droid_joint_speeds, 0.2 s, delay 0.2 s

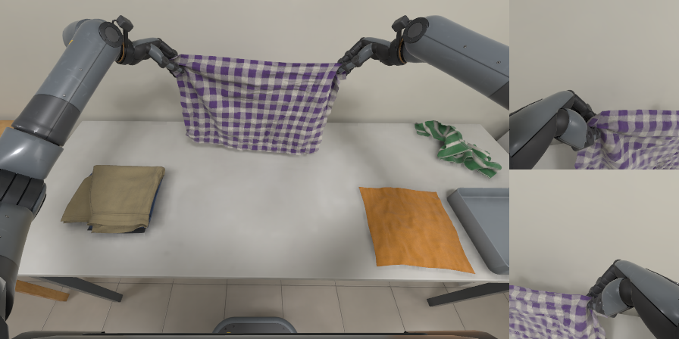R joints 69 69 -62 77 113 -35 30, 755 -250 1184, 11 70 -70, 99 -8 7, 0, tips 15 42 124, 24 51 125, 6 52 126, -13 48 121. L joints 50 47 -22 76 77 -57 35, 759 218 1180, 8 -69 -72, -100 -5 -6, 0, tips 17 -44 122, 24 -57 125, 6 -56 124, -13 -50 121. Torso joints 756. Base. Head 0 52. Camera 126 0 1504, 62 0 -78, 0 -100 0

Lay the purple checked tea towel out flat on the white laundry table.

[-0.23, 0.23, -0.04, 0.41, -0.06, 0.27, 0.02, 1.00, 0.000, 0.000, 0.000, 0.000, 0.000, 0.000, 0.000, 0.000, 0.000, 0.000, 0.000, 0.000, -0.38, 0.10, 0.07, 0.39, -0.05, 0.12, 0.01, 1.00, 0.000, 0.000, 0.000, 0.000, 0.000, 0.000, 0.000, 0.000, 0.000, 0.000, 0.000, 0.000, 0.000, 0.000, 0.000, 0.00, 0.00, 0.00]
